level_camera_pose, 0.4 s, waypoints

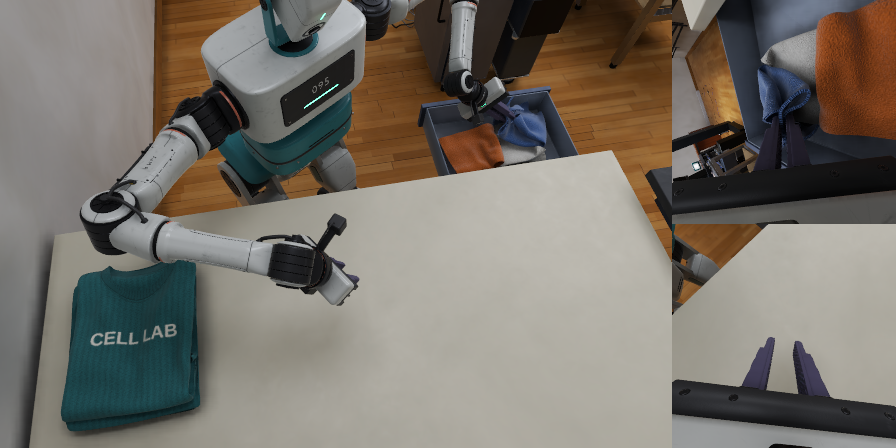R 3 881 341, 31 91 29, 68 0 -74, 30. L 491 1107 923, 73 67 13, -66 74 -12, 8. Base. Camera 1871, -2 89 46, 100 2 0
R501720335531591529568500426030 L623777481573567513434574488008 B500500500

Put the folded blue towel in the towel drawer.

L623777480573567513434574488005
